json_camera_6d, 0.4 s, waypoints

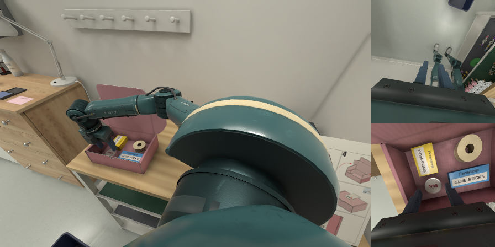R -342 101 643, 5 69 72, 97 14 -20, 58. L -484 401 108, 23 80 55, 34 -60 73, 26. Base. Head -66 39. Camera 1410, 0 -78 -63
{"right": {"position": [-0.342, 0.101, 0.643], "rotation": [0.239, -0.712, 0.660, 0.970, 0.142, -0.199], "gripper": 0.058}, "left": {"position": [-0.484, 0.401, 0.108], "rotation": [-0.913, -0.022, 0.407, 0.339, -0.596, 0.728], "gripper": 0.026}, "base": [0.000, 0.000, 0.000], "head": [-1.150, 0.680]}

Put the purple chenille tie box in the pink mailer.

{"right": {"position": [-0.340, 0.078, 0.622], "rotation": [0.244, -0.710, 0.660, 0.969, 0.147, -0.200], "gripper": 0.058}, "left": {"position": [-0.484, 0.401, 0.108], "rotation": [-0.913, -0.021, 0.407, 0.339, -0.596, 0.728], "gripper": 0.026}, "base": [0.000, 0.000, 0.000], "head": [-1.149, 0.680]}
